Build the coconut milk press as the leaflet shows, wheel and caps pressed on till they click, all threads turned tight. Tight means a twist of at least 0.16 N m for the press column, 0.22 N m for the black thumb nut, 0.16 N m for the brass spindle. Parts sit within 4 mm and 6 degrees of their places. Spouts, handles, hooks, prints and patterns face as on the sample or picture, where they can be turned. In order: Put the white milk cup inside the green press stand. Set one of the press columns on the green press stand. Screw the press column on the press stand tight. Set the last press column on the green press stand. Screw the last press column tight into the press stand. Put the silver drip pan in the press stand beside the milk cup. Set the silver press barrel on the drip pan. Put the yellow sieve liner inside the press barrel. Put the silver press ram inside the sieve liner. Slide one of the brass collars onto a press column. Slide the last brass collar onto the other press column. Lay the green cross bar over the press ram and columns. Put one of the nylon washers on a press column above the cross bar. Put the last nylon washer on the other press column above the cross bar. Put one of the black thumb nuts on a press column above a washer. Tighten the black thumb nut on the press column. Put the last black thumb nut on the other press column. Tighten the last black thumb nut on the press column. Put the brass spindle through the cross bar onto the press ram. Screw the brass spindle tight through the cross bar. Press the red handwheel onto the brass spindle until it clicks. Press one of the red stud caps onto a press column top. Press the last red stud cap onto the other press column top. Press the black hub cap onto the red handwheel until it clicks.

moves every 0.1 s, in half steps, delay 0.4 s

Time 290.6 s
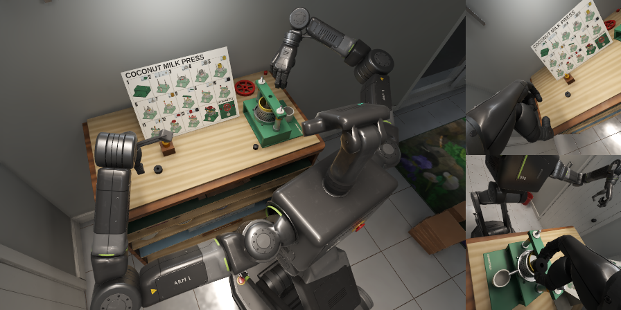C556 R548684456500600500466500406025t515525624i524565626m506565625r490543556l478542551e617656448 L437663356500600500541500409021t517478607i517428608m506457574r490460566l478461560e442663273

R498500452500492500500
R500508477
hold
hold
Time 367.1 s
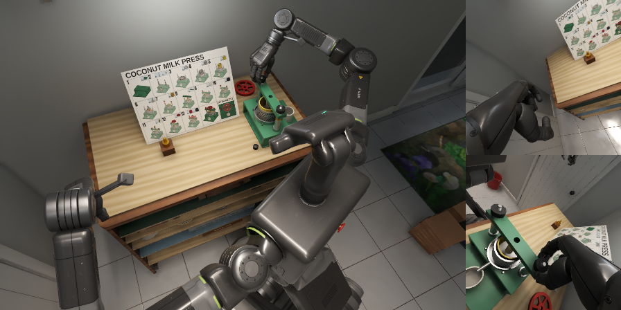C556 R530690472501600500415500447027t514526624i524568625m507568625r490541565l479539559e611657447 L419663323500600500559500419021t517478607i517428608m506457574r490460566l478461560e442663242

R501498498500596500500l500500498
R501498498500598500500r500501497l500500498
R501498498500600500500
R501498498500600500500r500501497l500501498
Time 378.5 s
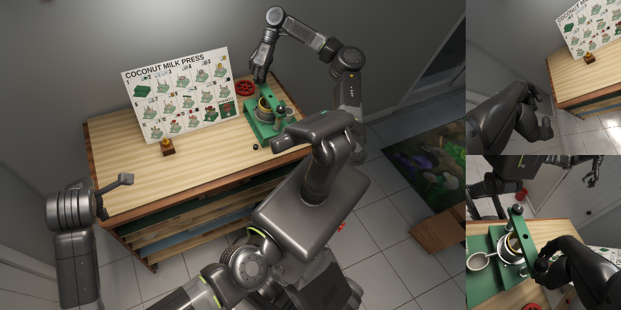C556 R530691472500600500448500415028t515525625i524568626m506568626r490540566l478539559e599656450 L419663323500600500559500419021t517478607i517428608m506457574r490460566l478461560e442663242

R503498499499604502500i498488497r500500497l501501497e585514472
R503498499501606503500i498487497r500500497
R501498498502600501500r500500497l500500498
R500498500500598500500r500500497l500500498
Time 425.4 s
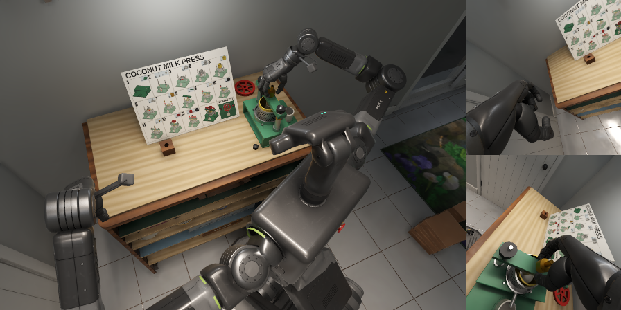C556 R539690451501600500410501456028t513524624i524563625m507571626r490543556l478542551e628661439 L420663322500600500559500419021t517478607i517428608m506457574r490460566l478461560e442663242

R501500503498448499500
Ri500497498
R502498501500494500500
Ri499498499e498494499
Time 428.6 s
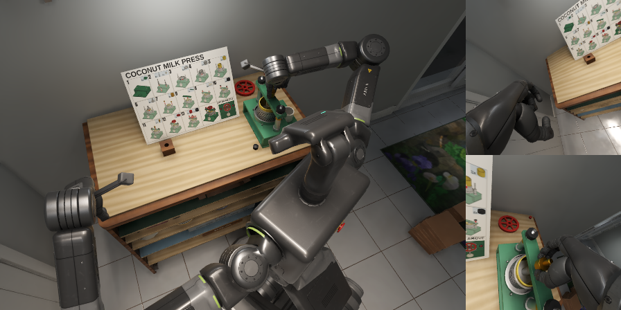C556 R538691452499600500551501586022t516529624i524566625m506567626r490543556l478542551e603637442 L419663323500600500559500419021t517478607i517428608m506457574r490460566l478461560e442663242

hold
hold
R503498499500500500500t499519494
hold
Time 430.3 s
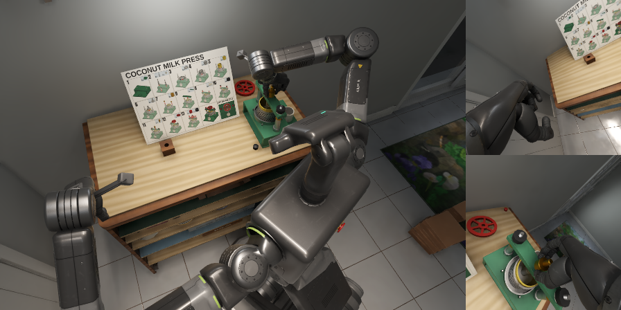C556 R538691452500600500570500572024t518528624i524566625m506567626r490543556l478542551e597633442 L419663323500600500559500419021t517478607i517428608m506457574r490460566l478461560e442663242

R502500501500394500500t500498500
R500500500500396500500
R500498500500394500500i500500499
R502498501500394500500
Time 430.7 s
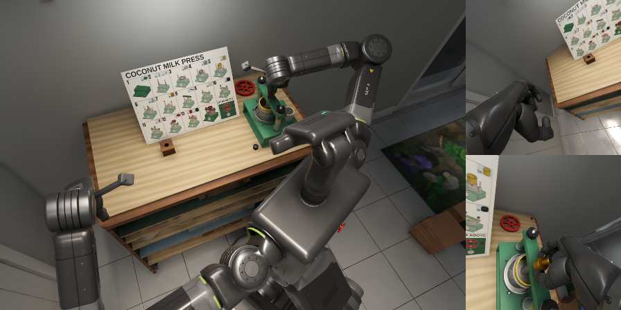C556 R538691452500600500520500598028t516526624i525569625m506569626r490543556l478542551e608638441 L420663322500600500559500419021t517478607i517428608m506457574r490460566l478461560e442663242

R502500501500394500500
R502500501500398500500
R501500503500400500500
R499500502499400502500i500499501
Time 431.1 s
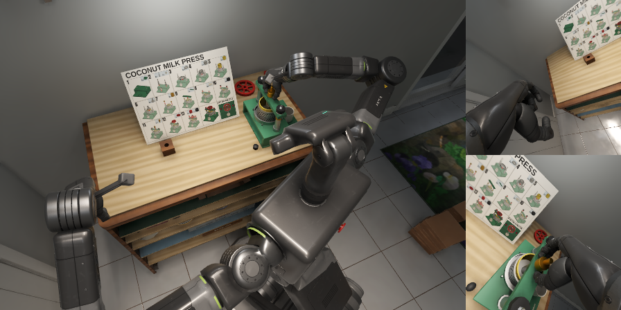C556 R538691452501600500444501583031t516524624i525570625m506571626r490543556l478542551e628656439 L420663322500600500559500419021t517478607i517428608m506457574r490460566l478461560e442663242

R499500502499400502500
R499498502500398500500
R499498502502396501500e452456525
R499500502502394501500t499499500r500498504l500499504
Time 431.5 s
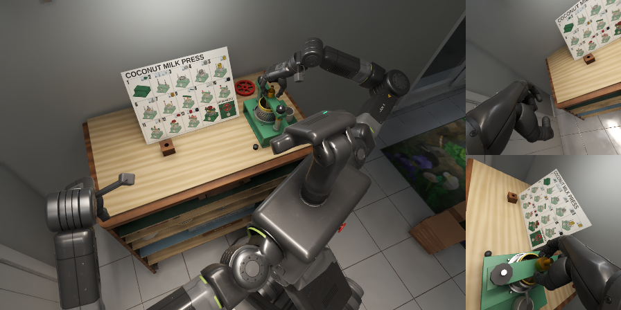C556 R539691452501600500402501522031t516524624i525570625m506571626r490543556l478542551e635667435 L420663322500600500559500419021t517478607i517428608m506457574r490460566l478461560e442663242

R499498502500394500500i499500500l500499503
R498500499498404499500i499501500m500499500r500498507l501498506e424456526
R498498499500420500500r500500504l500500503
R498498499502450501500r500500504l500500503
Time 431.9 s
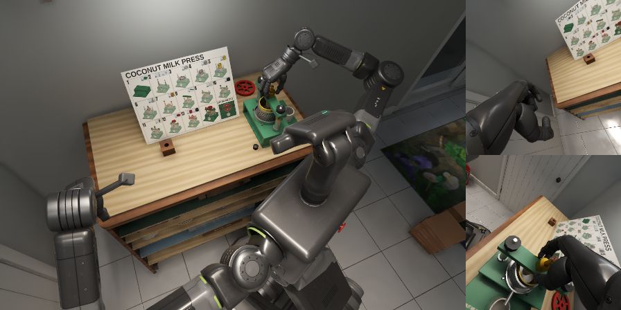C556 R539691452500600500420500440031t516524624i525569626m506571626r490543556l478541551e625659441 L420663323500600500559500419021t517478607i517428608m506457574r490460566l478461560e442663242

R500500500500480500500r500500502l500500502
Rr500500502
Rr500500502
R500498500l501500501
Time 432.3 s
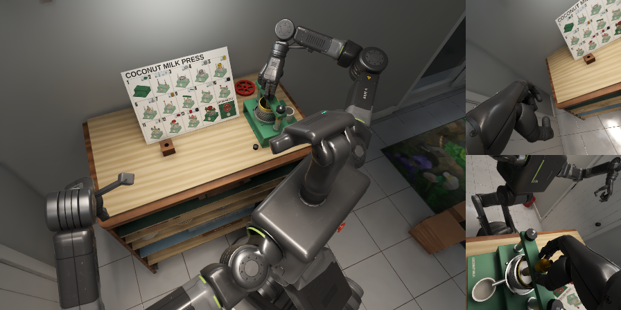C556 R538691452500600500466500406032t516524624i524570626m506570626r490541563l478540557e612652445 L419663323500600500559500419021t517478607i517428608m506457574r490460566l478461560e442663242

Rr500499501
Rt499504500i500495500m500495500r500499501l501499501
R500500500500506500500t499505500i500494500m500494500
R501500498500514500500i500494500m500494500
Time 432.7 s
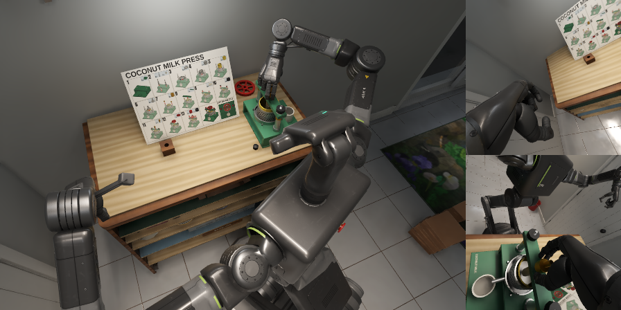C556 R539691452500600500468500405032t516524624i524570626m506570626r490541565l479540559e611652446 L420663323500600500559500419021t517478607i517428608m506457574r490460566l478461560e442663242

R501498498502530501500t500499500i500494500m500499500
R501498498502550501500i500494500m500499499
R503500499500578500500t501508498i500497499m500495498
R502500501499596502500t502517496i499495498m500491497r500500497l500501498
R501500503499604502500t502522494i498491496m499488495l500500497
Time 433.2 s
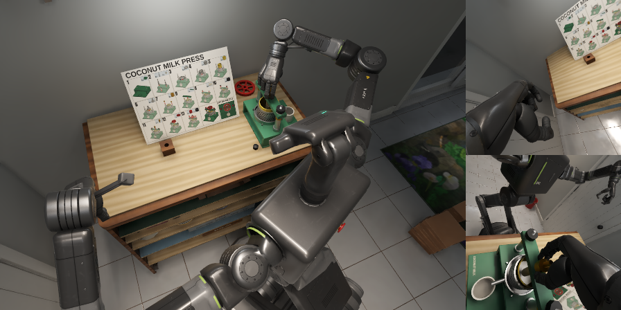C556 R538691452500600500457500410025t514525625i524564626m506566626r490540566l479539559e614653445 L419663323500600500559500419021t517478607i517428608m506457574r490460566l478461560e442663242

R502500501500606500500t502521494i498490496m499486495r500500497l501500497
R502500501500602500500i498489496r500500497l501500497
R502500501500602500500m500485494r500500497
R502500501500600500500r500500497l500500498
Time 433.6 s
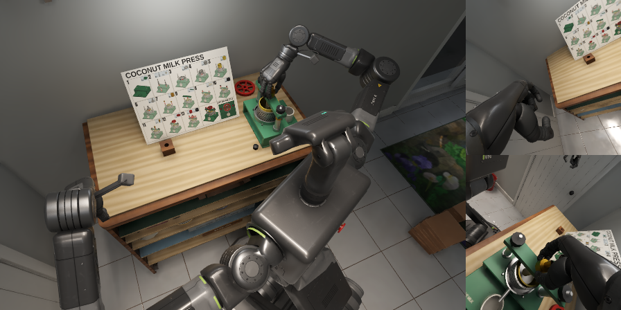C556 R539691452500600500415500447022t515527624i524563626m507566626r490540565l479539558e624659441 L420663322500600500559500419021t517478607i517428608m506457574r490460566l478461560e442663242

R503500502500600500500r500500497l500500498
R504500500500602500500e484472507
R504500500501602498500r500501497l500501498
R504500500499604497500e447426522
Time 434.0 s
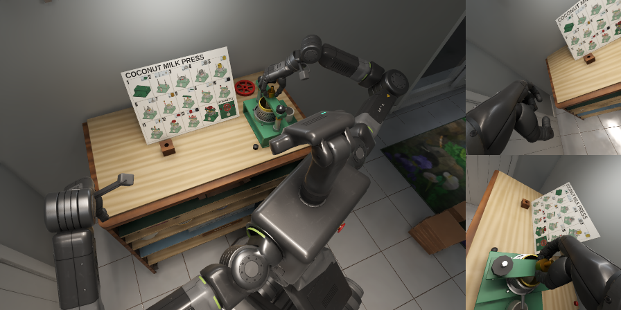C556 R538691451500600500402500520021t515528624i524562625m507567626r490540561l479539555e634667436 L419663322500600500559500419021t517478607i517428608m506457574r490460566l478461560e442663242

R505500499499604497500
R505500499499606497500
R507500497499606497500t501518494r499501499l500501499e402414516
R507500497499608497500
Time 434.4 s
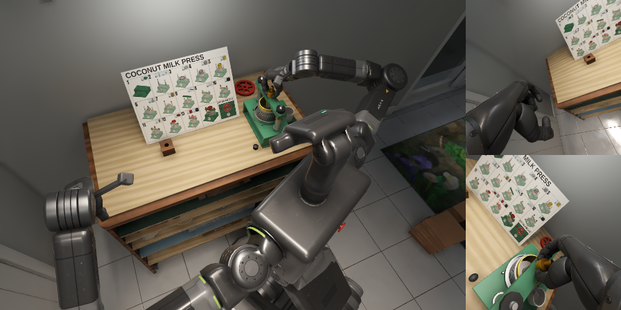C556 R538691452499600500450500587021t515529624i524563625m507567626r491541558l479540552e628658439 L419663323500600500559499419021t517478607i517428608m506457574r490460566l478461560e442663242

R508500495498606496500
R506498494498592496500r500502499l500501499e417458502
R506498494499576495500e435454491
R507498492499546497500e462466489
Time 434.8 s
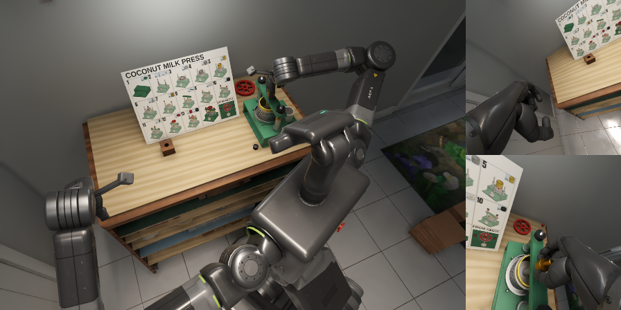C556 R537691452498600500527500596021t516529624i524563625m507567626r490541557l478541551e610641442 L419663323500600500559500419021t517478607i517428608m506457574r490460566l478461560e442663242

hold
hold
R504498493498500496500t498519494
R504498493
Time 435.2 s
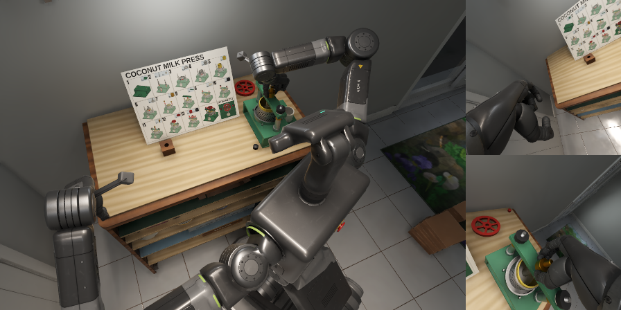C556 R538691453499600501572500569021t517528624i524563625m507566626r490543556l478542551e597633442 L419663323500600500559499419021t517478607i517428608m506457574r490460566l478461560e442663242

hold
R501498498500500500500
hold
hold
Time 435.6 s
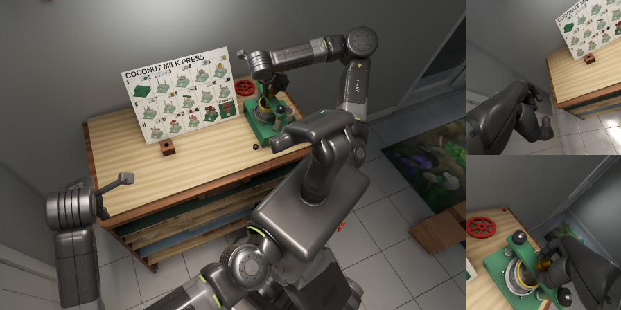C556 R538691453499600501573500568021t517528624i524563625m507566626r490543556l478542550e596633442 L419663323500600500559500419021t517478607i517428608m506457574r490460566l478461560e442663242

R502498497t498519494i498490497
R500498500500500500500
hold
hold
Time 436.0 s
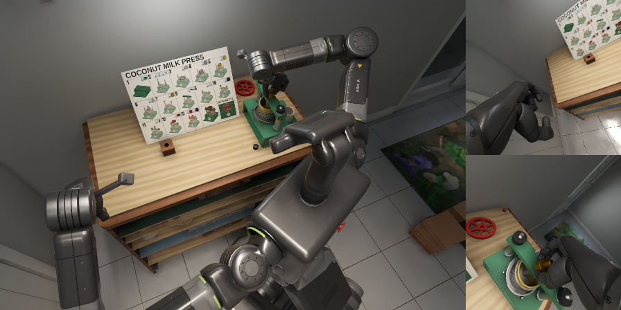C556 R538691453499600501574500568021t516528624i524563625m507566626r490543556l478542550e596633442 L419663323500600500559500419021t517478607i517428608m506457574r490460566l478461560e442663242

hold
R500498500500500500500
hold
hold
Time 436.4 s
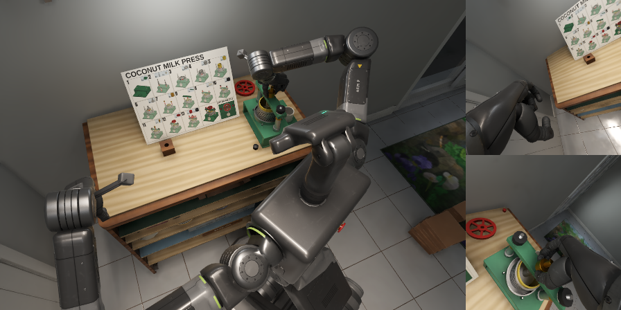C556 R537691453498600502574500568021t515528624i524562625m507566626r490543556l478542550e596633442 L419663323500600500559500419021t517478607i517428608m506457574r490460566l478461560e442663242

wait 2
R503498495498496499500t500511497i499495499m499492497
R505498491498488496500t500501500i500499500m500499500
R505498491498474496500t500499500i500501500m500501500
R505498491498456499500t499498500m500501500
R506500494500430500500t498498499i499501499m500502499
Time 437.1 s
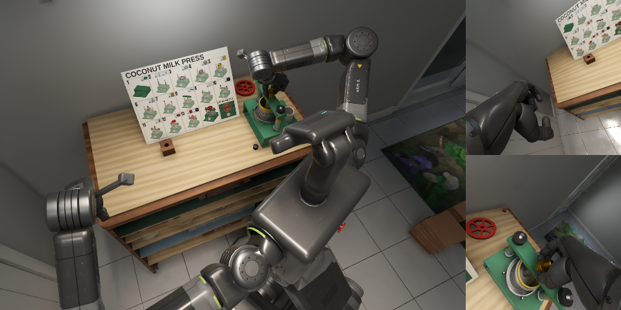C556 R537691453498600502574500568021t515528624i524562625m507566626r490543556l478542550e596633442 L420663323500600500559500419021t517478607i517428608m506457574r490460566l478461560e442663242

R505500496500408500500t499497500i499500499m500502500e581540497
R504500498500396500500i499501499m500503500
R501500498500394500500
R500498500500392500500i500498499
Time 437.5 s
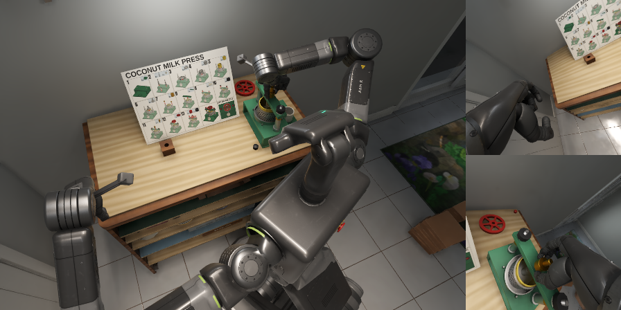C556 R538691452500600500547500588027t515526624i525567626m507568626r490543556l478542550e603636442 L419663323500600500559500419021t517478607i517428608m506457574r490460566l478461560e442663242

R500498500500392500500
R502498501500394500500
R502500501499394502500i500497500
R502500501501396503500
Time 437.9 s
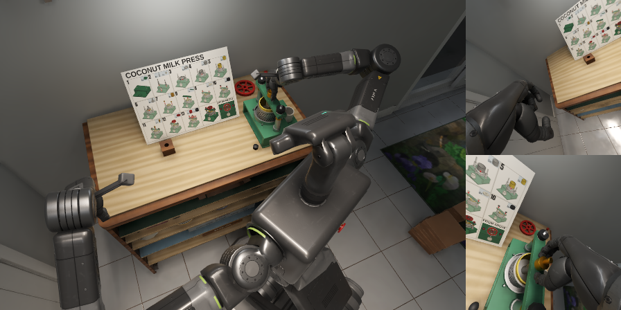C556 R538691451500600500481500598032t515524624i524570625m507571626r490543556l478542550e619646441 L420663322500600500559500419021t517478607i517428608m506457574r490460566l478461560e442663242

R502498501501398503500
R501498503500400500500
R499500502500400500500
R499500502500398500500e468466518
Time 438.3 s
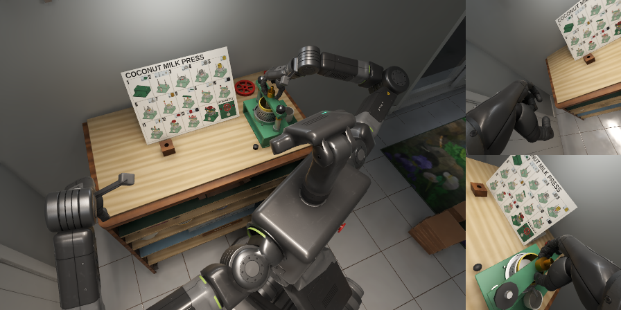C556 R539691452501600500412501548032t515523624i524568625m507571626r490543556l478542550e634666435 L420663322500600500559500419021t517478607i517428608m506457574r490460566l478461560e442663242

R499498502499394502500
R499498502499394502500i500501500
R497500501500394500500e426452530
R497500501500404500500i500503500r500499502l500499501
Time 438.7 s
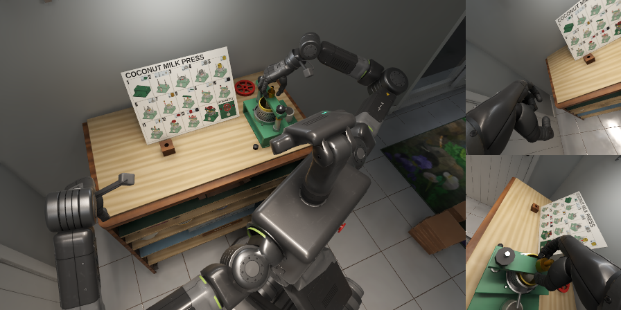C556 R539692452501600500403501475031t515523624i524567625m507571626r490543556l478542550e631663438 L420663322500600500559500419021t517478607i517428608m506457574r490460566l478461560e442663242

R497498501500420500500m500499499r500497503l501498505
R500498500500450500500r500499505l500498504
R500498500500480500500r500499503l501498506
R503500499r500500502
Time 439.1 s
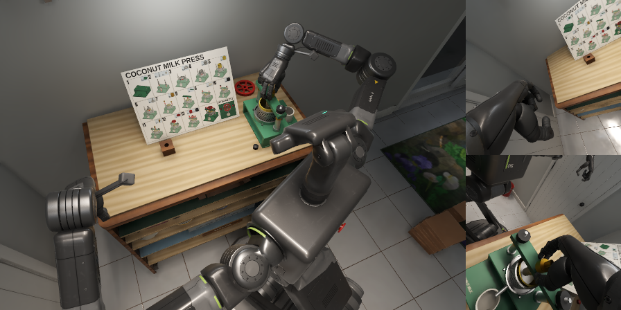C556 R539691452500600500441500419031t515523624i524567625m507571626r490543556l478542551e621656442 L420663323500600500559500419021t517478607i517428608m506457574r490460566l478461560e442663242

Rr500500502l501500503
Rr500500502
Rr500500502
R500498500500502500500t500504500i499496500m500496500r500499504l500500502
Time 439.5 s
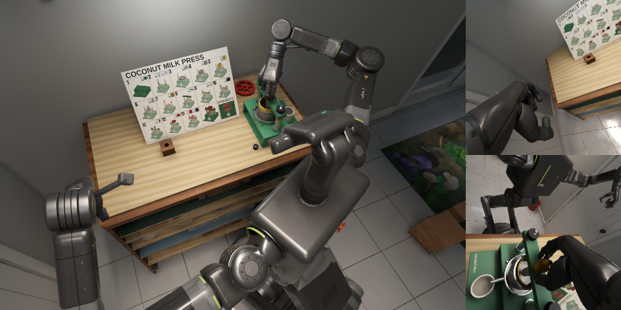C556 R538691452500600500468500405032t515523624i524569625m507570625r490541561l478539556e611652446 L419663323500600500559500419021t517478607i517428608m506457574r490460566l478461560e442663242

R500498500502506501500t500505500m500495500
R500498500502514501500i500496500
R501498498500530500500t500499500i500496500m500495500e527500490
R501500498500550500500i500496500m499500500
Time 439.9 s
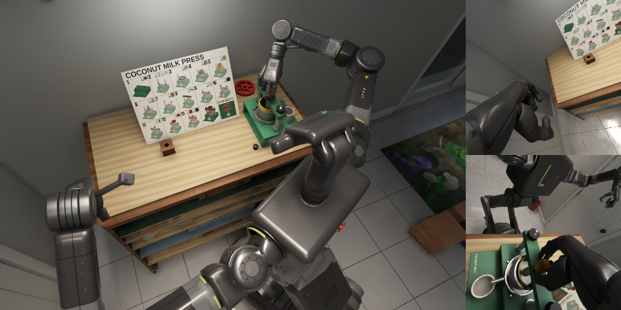C556 R538691452500600500468500405032t515523624i524569625m507570625r490541563l479539558e611653446 L420663323500600500559500419021t517478607i517428608m506457574r490460566l478461560e442663242

R503500499500578500500i500495500
R502500501500598500500t501511498i499497499m499496498r500500499l500500499
R502498501499604502500t502522494i499493497m500490496r500500497l500500497
R501498503501604503500t503530490i498488495m500485494l501500497
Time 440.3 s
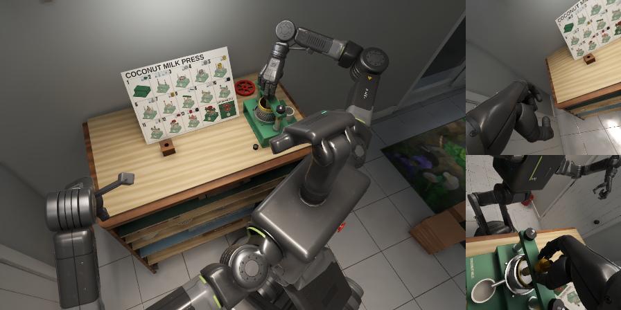C556 R538691452500600500447501415026t514524625i524564625m507566626r490540566l479539560e617654444 L419663323500600500559500419021t517478607i517428608m506457574r490460566l478461560e442663242

R499498502500604500500t503526491m500484494r500500497
R500498500500602500500i497486495m499483493r500500497l501501497
R502498501500600500500
R502498501500600500500r500500497
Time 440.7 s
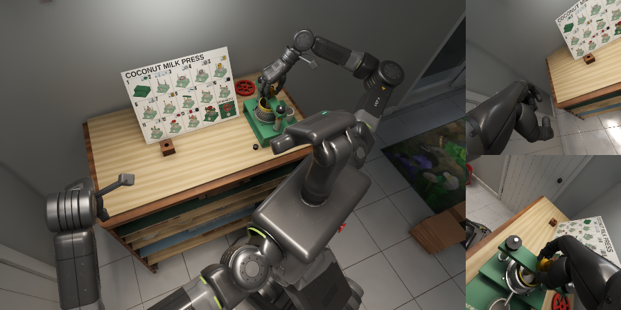C556 R539692452500600500407500464022t515529624i524563625m506567625r490540564l478539558e628661439 L420663322500600500559500419021t517478607i517428608m506457574r490460566l478461560e442663242

R503498502500600500500r500500497l500500498e484472507
R503498502500602500500
R503498502498604499500
R504498500499606497500t501524491r500501498l500501498e426414526
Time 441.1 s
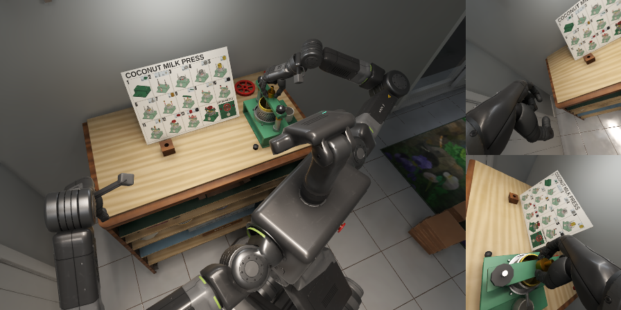C556 R538692451500600500412500547021t515530624i524563625m506567626r490540560l479540555e635667435 L419663322500600500559500419021t517478607i517428608m506457574r490460566l478461560e442663242

R505498499499606497500
R507498500499608497500e403410514
R507498500499608497500r499501499l500501499
R508498498500606496500
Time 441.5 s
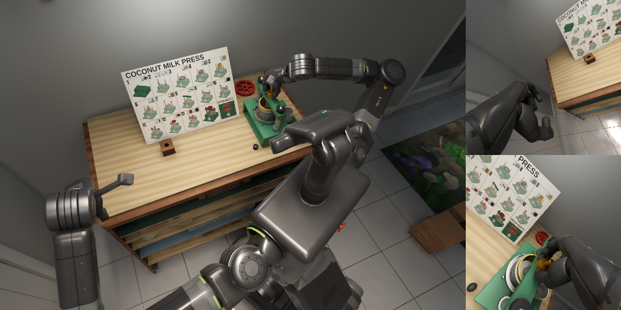C556 R537692452499600500467500595021t516530624i524564625m506567626r491540558l479540553e625654440 L419663323500600500559500419021t517478607i517428608m506457574r490460566l478461560e442663242

R508498495499594495500e415456502
R508498495498576496500t499524491r500502499e438456491
R509498493499546497500e464468490
Re487486495
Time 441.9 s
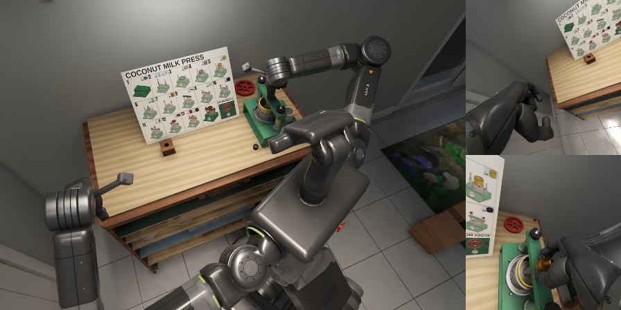C556 R537692452498600501545500589021t517530624i524564625m506567625r490541556l478542551e604639443 L419663323500600500559500419021t517478607i517428608m506457574r490460566l478461560e442663242

hold
hold
R504498498500500500500
hold
